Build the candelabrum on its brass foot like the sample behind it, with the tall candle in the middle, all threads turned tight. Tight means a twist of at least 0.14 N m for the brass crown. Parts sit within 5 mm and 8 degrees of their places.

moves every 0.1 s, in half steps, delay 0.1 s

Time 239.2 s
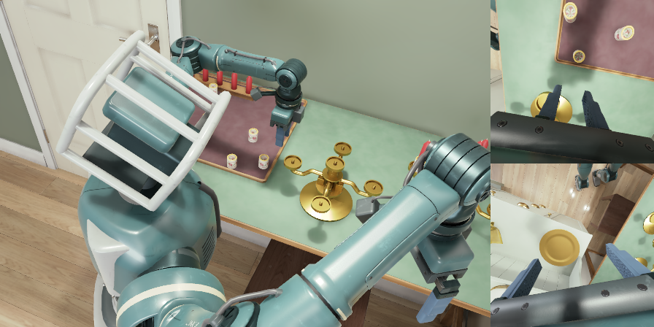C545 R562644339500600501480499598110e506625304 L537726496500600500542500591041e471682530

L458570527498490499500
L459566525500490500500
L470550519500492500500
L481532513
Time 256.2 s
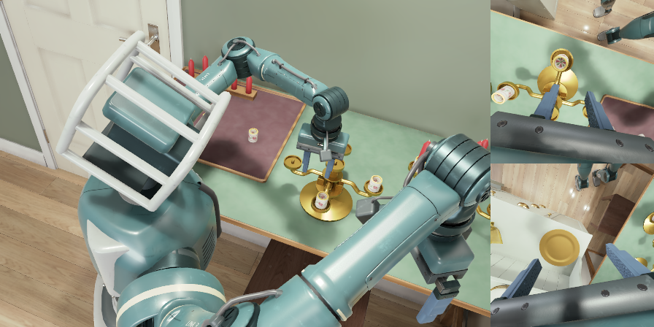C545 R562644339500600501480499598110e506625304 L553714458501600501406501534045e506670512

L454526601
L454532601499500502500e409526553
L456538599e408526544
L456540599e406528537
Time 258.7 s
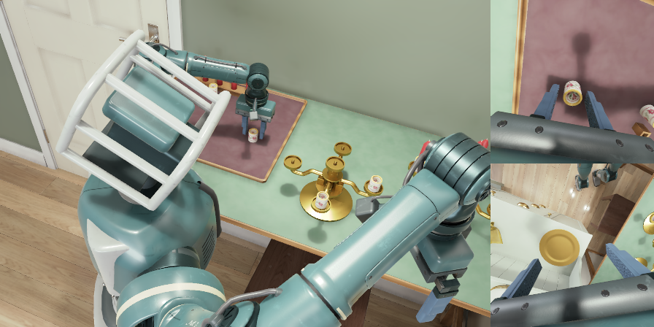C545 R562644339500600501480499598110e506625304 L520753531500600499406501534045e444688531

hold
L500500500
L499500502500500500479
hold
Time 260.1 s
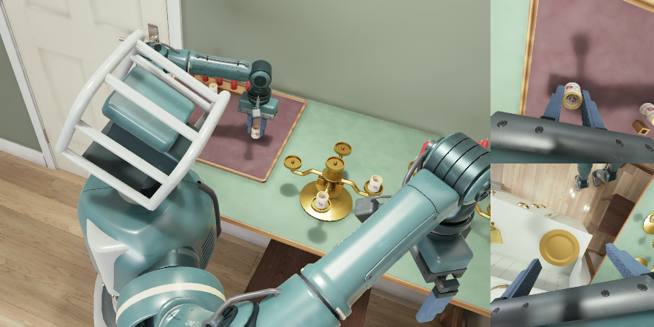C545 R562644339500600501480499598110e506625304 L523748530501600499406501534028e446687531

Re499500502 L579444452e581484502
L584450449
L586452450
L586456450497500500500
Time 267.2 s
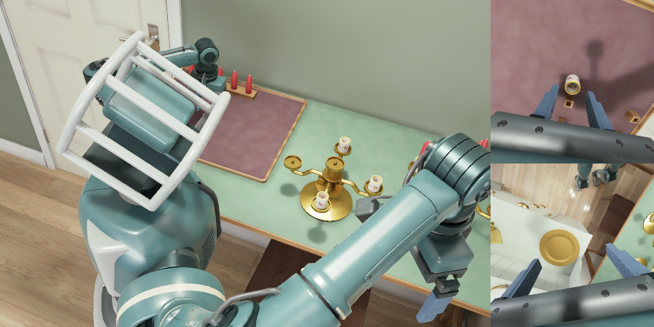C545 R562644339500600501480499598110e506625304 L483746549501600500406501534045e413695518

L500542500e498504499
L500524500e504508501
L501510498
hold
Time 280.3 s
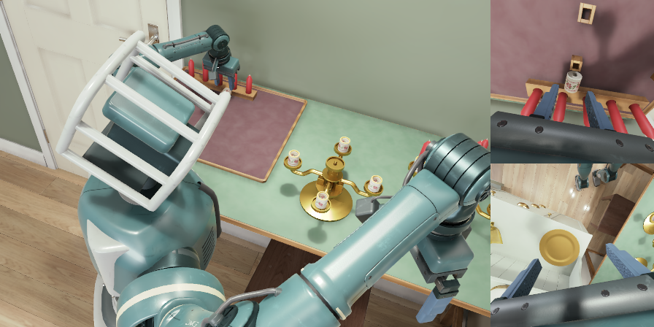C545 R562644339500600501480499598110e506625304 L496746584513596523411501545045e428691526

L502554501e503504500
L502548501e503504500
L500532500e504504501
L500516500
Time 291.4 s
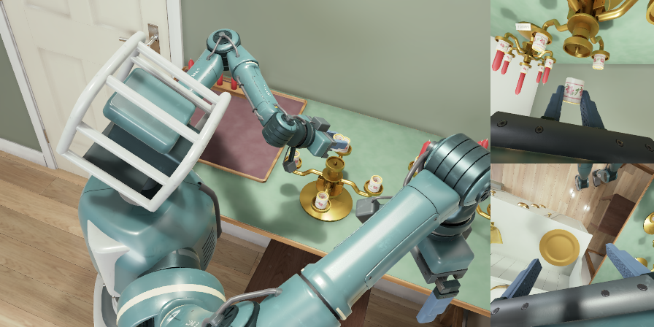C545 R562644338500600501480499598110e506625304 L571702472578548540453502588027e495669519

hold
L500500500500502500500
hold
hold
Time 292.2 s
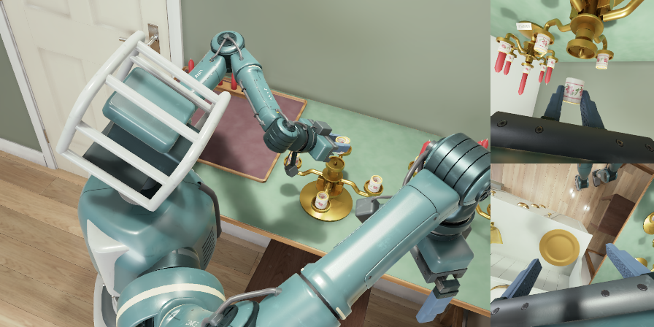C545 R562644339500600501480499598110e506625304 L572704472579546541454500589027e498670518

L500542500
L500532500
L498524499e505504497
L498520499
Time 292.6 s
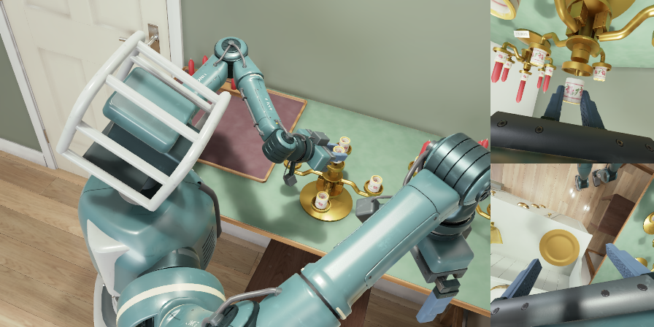C545 R562644339500600501480499598110e506625304 L572713472579546541454501589027e499674518

L500516500
L500516500
L500510500
L500504500
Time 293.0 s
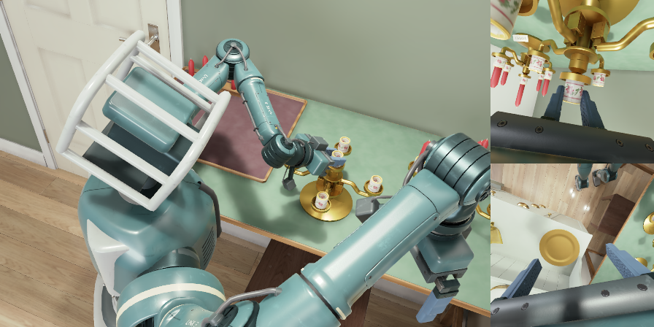C545 R562644339500600501480499598110e506625304 L572716472579546541454501589027e500675518

hold
hold
L500500500500500500513
hold
L500500500
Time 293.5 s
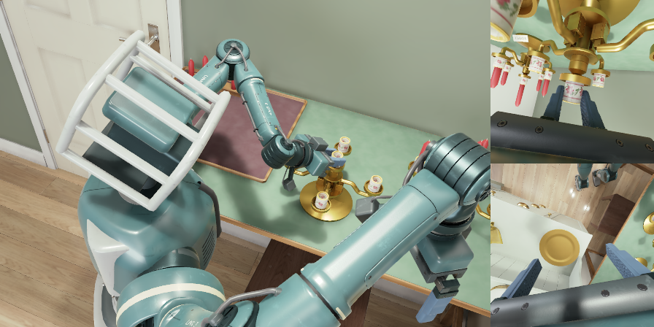C545 R562644339500600501480499598110e506625304 L572716472579546541454501589032e500675517

hold
L500492500
L500480500
L499458504500500503500
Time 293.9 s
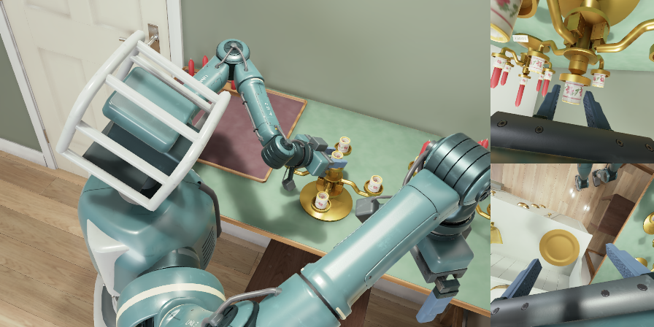C545 R562644339500600501480499598110e506625304 L572716472579546541454501589040e500675518

L494434513500500506500
L484430536498502511496e444470528
L470446567498504520500e411480544
L461472590499506526500e391502551
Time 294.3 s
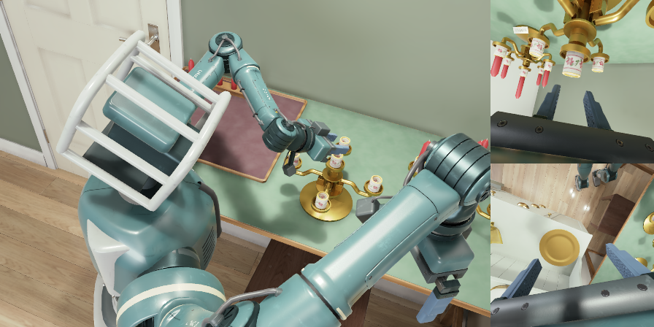C545 R562644338500600501480499598110e506625304 L570705475577549540455499589040e494670520

L456494599499508528500e387522547
L456512602498508530500e392532538
L454522601496508529500
L454528601496510529500
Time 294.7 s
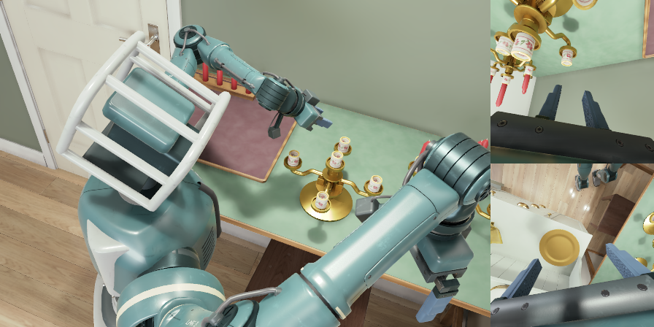C545 R562644339500600501480499598110e506625304 L561702495568564535460492591036e471673529

L456532599496510529500
L456534599498510527500
L455534597498510527500
L455534597496512529500
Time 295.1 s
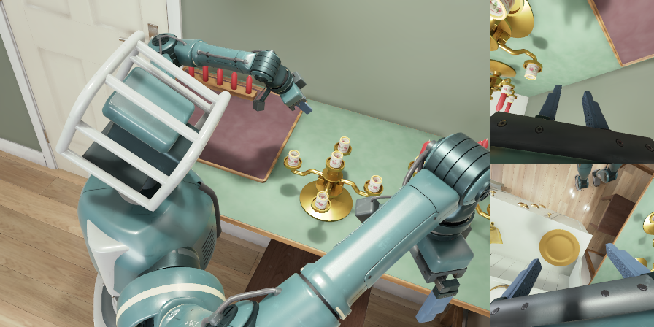C545 R562644339500600501480499598110e506625304 L552708515557577529469488594036e454682532

L454534598496512529500
L454534598495512527500
L453532597495512527500
L454532595495512527500
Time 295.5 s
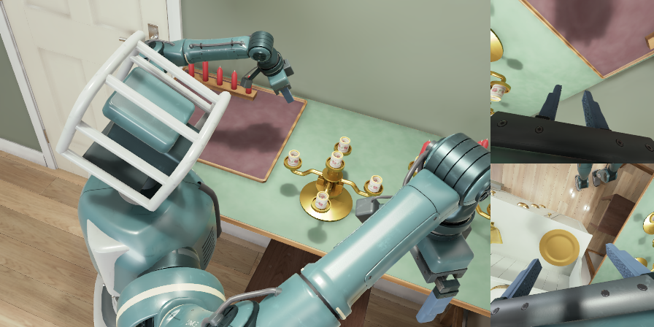C545 R562644339500600501480499598110e506625304 L542715536543588521480486597036e446686531

L454532598493512526500
L454532598493514526500
L455532597495514524500
L454532595492514525500
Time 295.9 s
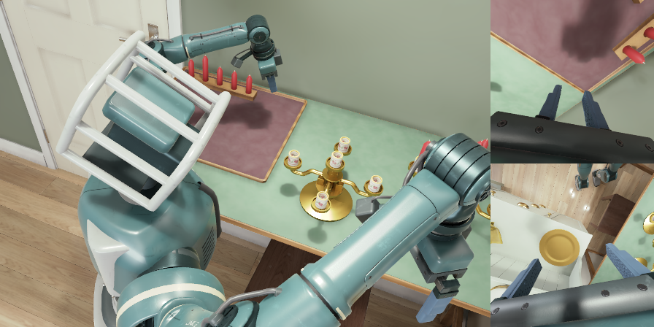C545 R562644339500600501480499598110e506625304 L532722556527595513491489599036e446686531

L453530597492512525500
Re500500500 L455528594492512525500e554478502
L459528589493512523500
L467518575495510517500
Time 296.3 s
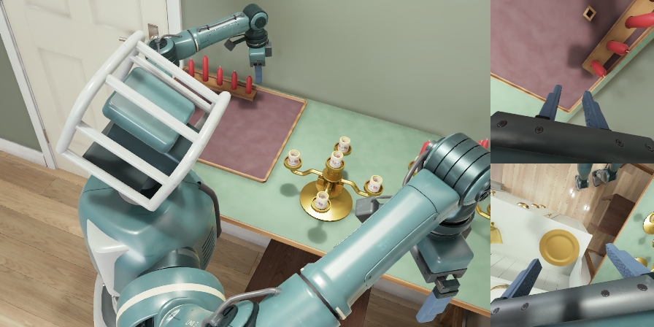C545 R562644339500600501480499598110e506625304 L522729576511599504502495600036e454684532

L475514550497508513500
L486506528499504507500
L495502512500502503500
hold
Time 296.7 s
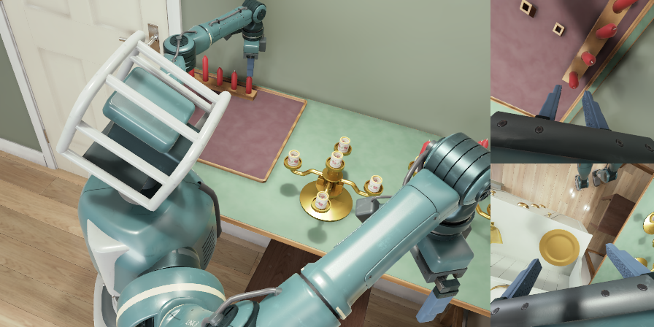C545 R562644339500600501480499598110e506625304 L517732587501600500508500600036e465681531

hold
L500508500
L500518500
L500534500
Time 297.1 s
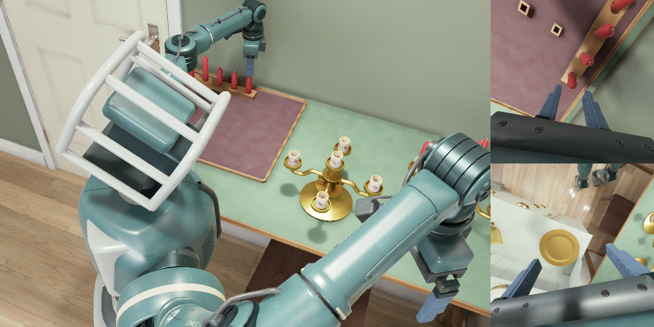C545 R562644339500600501480499598110e506625304 L517732588501600501508499600036e466681531

L500548500
L499556502
L500552500
L500538500
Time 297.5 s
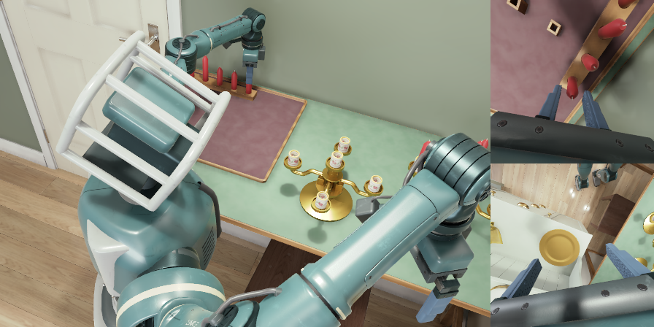C545 R562644339500600501480499598110e506625304 L517741588501600501508499600036e465684531

L500524500
L502512501
hold
L500500500
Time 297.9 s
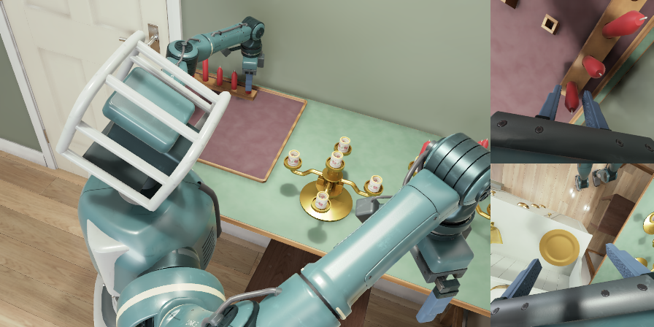C545 R562644339500600501480499598110e506625304 L517747588501600501508499600036e466686531

L498500499500500500478
hold
hold
hold
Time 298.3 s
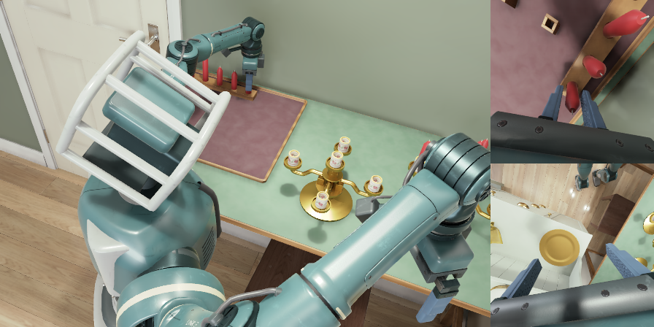C545 R562644339500600501480499598110e506625304 L517747587501600501508499600027e466686531

hold
hold
L500498500
L500486500
L500472500
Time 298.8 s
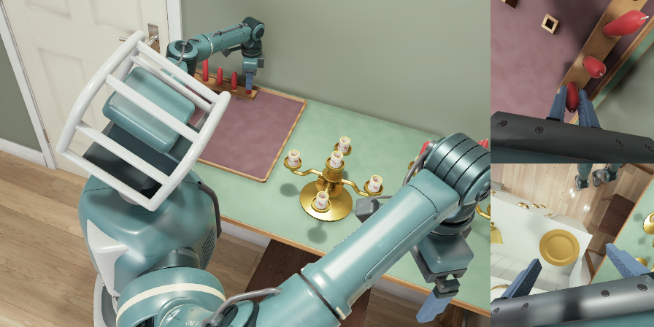C545 R562644339500600501480499598110e506625304 L517747587501600501508499600019e466686531

L501458498
L507448492
L522444466
L538446438e482480500
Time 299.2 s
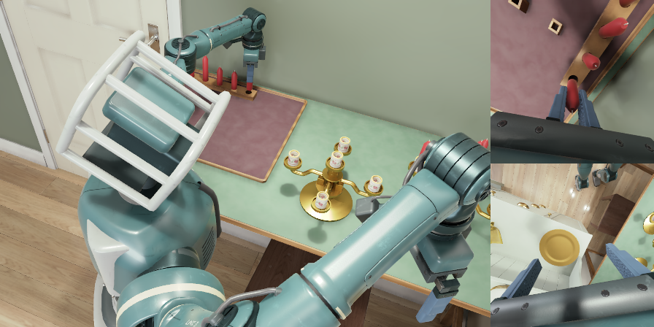C545 R562644339500600501480499598110e506625304 L518738586501600501508499600019e465684531

L551454417
L555464410499500502500
L557472404
L559474405
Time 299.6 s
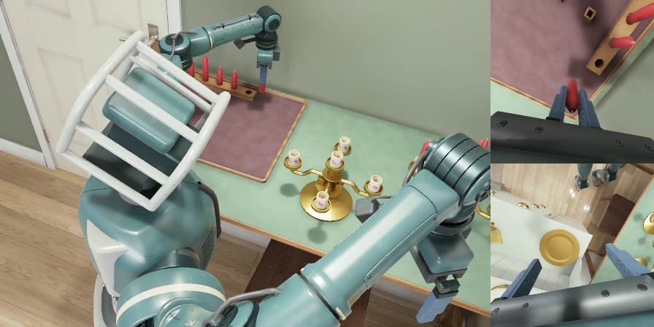C545 R562644339500600501480499598110e506625304 L528729569501600501508499600019e462681531

L557474404
L557474404
L557474404499500502500e539478492
L559474405
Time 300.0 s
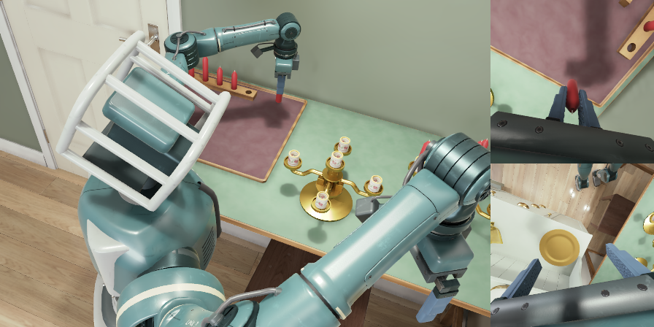C545 R562644339500600501480499598110e506625304 L540723549500600501508499600019e467679531

L559472405500500500500
L559474405
L558474407
L559474405e561470473
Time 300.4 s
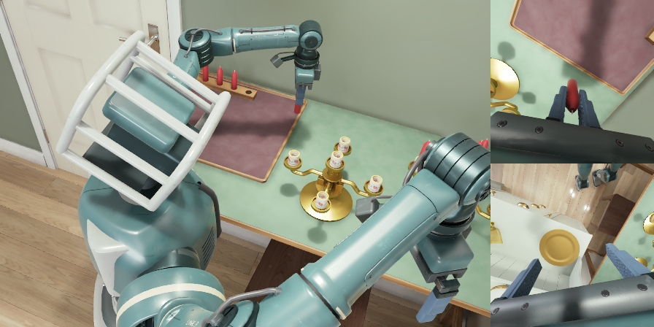C545 R562644339500600501480499598110e506625304 L553718530500600501508499600019e477674528

L559472405
L559472405500500500500
L556474406
L556474406
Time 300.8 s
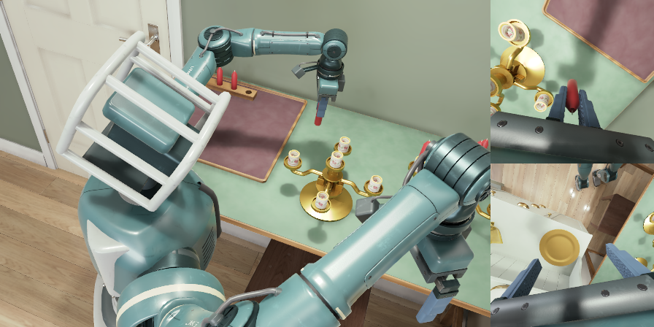C545 R562644339500600501480499598110e506625304 L565712510499600501508499600019e490669522

L559472405500500500500
L559472405e570476439
L559474405e565472432
L557474404500500500500
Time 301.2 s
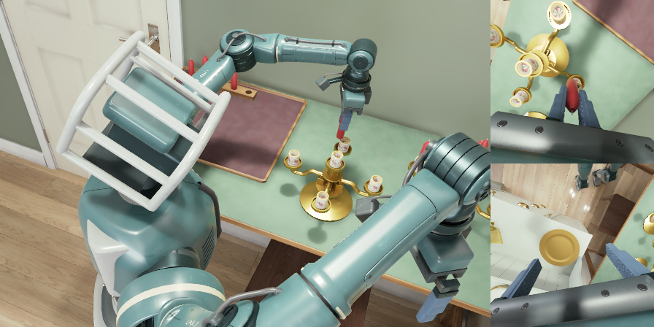C545 R562644339500600501480499598110e506625304 L577707490499600501508499600019e504665511

L557472404
L558474407
L555480410
L550488419
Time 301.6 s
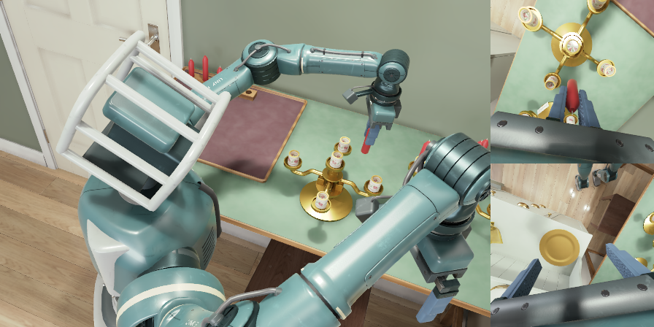C545 R562644339500600501480499598110e506625304 L589701470498600501508500600019e518661494

L536500441
L521510467
L508510488500500500500
hold
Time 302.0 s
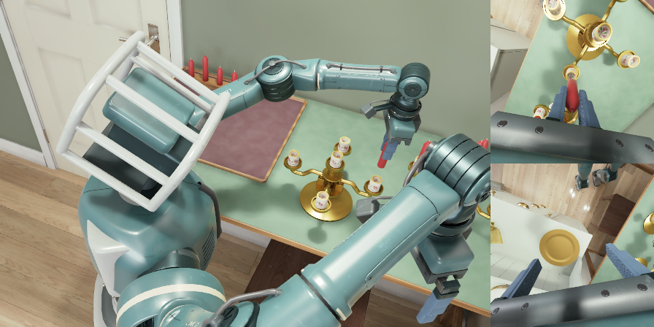C545 R562644338500600501480499598110e506625304 L596701460498600501508499600019e526662480

hold
L500500500
hold
L500508500
L500518500
L500534500e498508511
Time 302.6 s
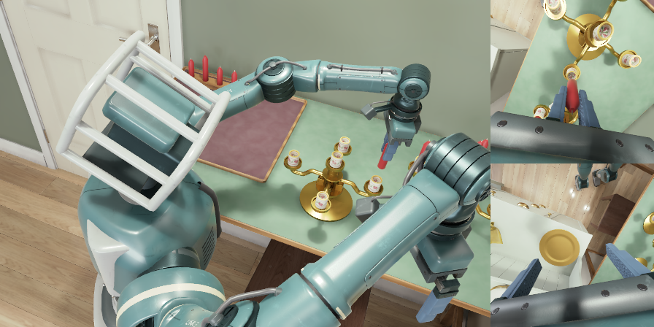C545 R562644339500600501480499598110e506625304 L596702459498600501508499600019e526663479

L500544500
L500540500
L500530500498500499500
L500520500
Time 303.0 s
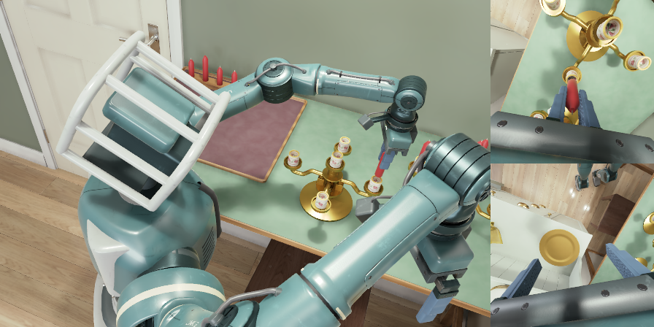C545 R562644339500600501480499598110e506625304 L596710459498600501508499600019e526665482

L500518500
L500520500
L500524500
L499522502
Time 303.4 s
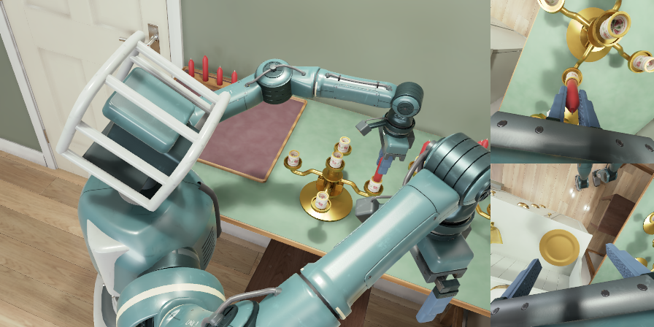C545 R562644339500600501480499598110e506625304 L596714460499600500508500600019e526667484

L499518502
hold
hold
hold
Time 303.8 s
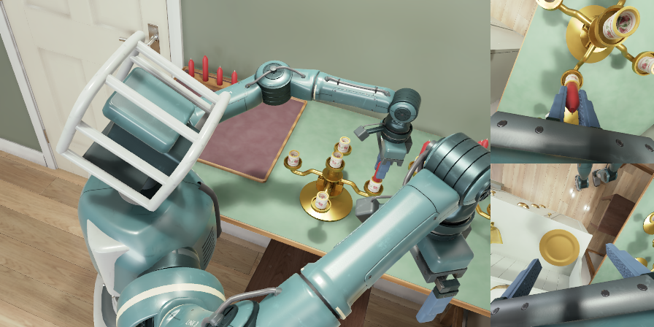C545 R562644339500600501480499598110e506625304 L596718460499600500508500600019e526669485

L500500500500500500514
hold
hold
hold
